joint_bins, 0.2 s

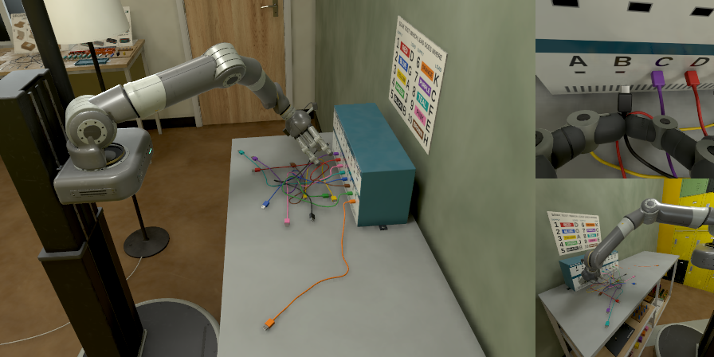R joints -20 74 40 72 97 -72 35, 729 400 78, 66 -19 -73, -13 -98 13, 0, tips 0 -11 159, 30 93 177, 0 8 162, -30 94 177. Torso joints 890. Base. Camera 510 -1015 893, 0 83 -55, 100 -4 -5

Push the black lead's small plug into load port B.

129 129 128 127 128 129 127 0 128 127 129 128 128 128 128 129 129 128 128 128 128 128 128 128
